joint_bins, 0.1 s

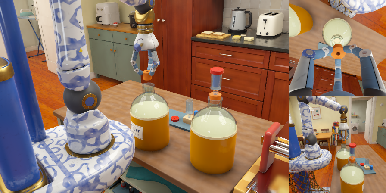R joints 3 -6 14 120 2 66 -82, 365 66 1140, 0 0 -100, -4 100 0, 31, tips 0 -23 145, 22 12 145, -20 13 145. Torso joints 593. Base. Camera -231 -695 1467, 55 73 -41, 78 -62 -6

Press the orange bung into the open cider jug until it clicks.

128 128 128 128 128 128 128 30 128 128 128 128 128 128 128 128 128 128 128 128 128
